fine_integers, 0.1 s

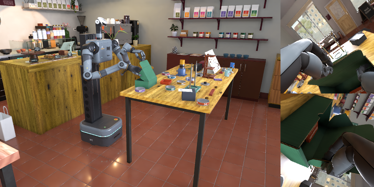R 614 -91 131, 89 -14 -42, 16 99 0, 0, tips 16 30 122, 23 44 122, 6 46 122, -13 54 120. L 579 -1 266, 48 2 -88, -87 -4 -48, 0, tips 17 -38 123, 24 -53 124, 6 -55 125, -13 -53 121. Base. Camera 1518 -1899 615, -43 85 -32, 89 45 0
61413,-9119,13139,1584,20027,-1001,0,1606,3030,12248,2319,4365,12228,560,4584,12241,-1319,5376,12013,57890,-78,26618,-19803,18880,-4855,0,1715,-3826,12344,2398,-5255,12428,560,-5453,12460,-1311,-5319,12145,0,0,0

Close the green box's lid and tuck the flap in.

61513,-9181,12889,1581,20075,-1049,0,1981,5219,11503,2223,3294,11654,560,4063,11943,-1326,5249,11961,57187,-46,25620,-19810,18895,-4850,0,1713,-4016,12296,2406,-5200,12462,560,-5135,12449,-1326,-5078,12139,0,0,-5
